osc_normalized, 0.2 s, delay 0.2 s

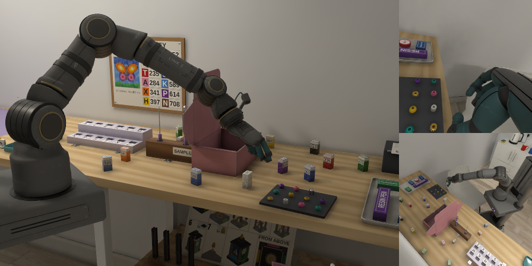R 540 -237 126, 42 -7 -91, -16 -99 0, 20, tips 14 17 91, 14 62 92, 5 37 62. Base. Camera -170 -1005 498, 54 80 -28, 83 -56 -1

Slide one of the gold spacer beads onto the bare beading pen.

[0.002, 0.000, -0.006, 0.000, 0.000, 0.000, 0.56, -0.001, 0.008, 0.002, 0.000, 0.000, 0.000, 0.000, 0.000, 0.000, 0.000, 0.000, 0.000]
